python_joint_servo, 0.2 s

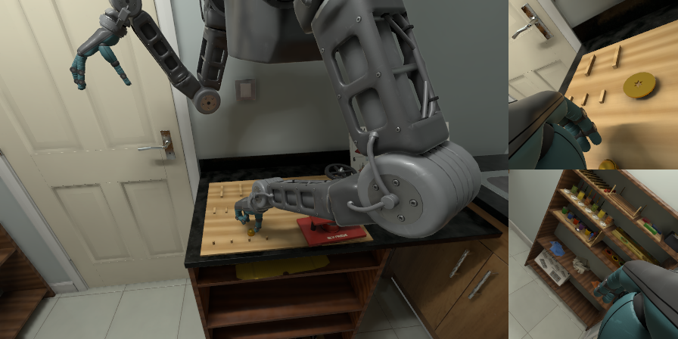R joints 9 11 -9 144 7 -115 16, 412 -206 1342, 0 0 -100, 100 0 0, 96, tips 15 -12 123, 21 106 124, 4 106 125, -13 107 122. L joints -13 41 -72 105 -12 -26 16, 74 48 911, -1 1 -100, -35 94 1, 39, tips 15 -20 124, 24 -74 125, 6 -74 125, -10 -40 66. Torso joints 686. Base. Camera 250 593 1465, -28 -81 -51, -94 34 -2
right.servo_j([0.165, 0.200, -0.153, 2.510, 0.115, -2.001, 0.277])
right.gripper.move(0.096)
right.move_thumb(0.015, -0.012, 0.123)
right.move_index(0.021, 0.106, 0.124)
right.move_middle(0.004, 0.106, 0.125)
right.move_ring(-0.013, 0.107, 0.122)
left.servo_j([-0.226, 0.716, -1.265, 1.826, -0.201, -0.455, 0.272])
left.gripper.move(0.039)
left.move_thumb(0.015, -0.020, 0.124)
left.move_index(0.024, -0.074, 0.125)
left.move_middle(0.006, -0.074, 0.125)
left.move_ring(-0.010, -0.040, 0.066)
torso.move(0.686)
base.move(0.000, 0.000, 0.000)

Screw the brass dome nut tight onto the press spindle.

left.servo_j([-0.229, 0.684, -1.254, 1.744, -0.219, -0.395, 0.278])
left.move_index(0.024, -0.073, 0.125)
left.move_ring(-0.010, -0.041, 0.066)
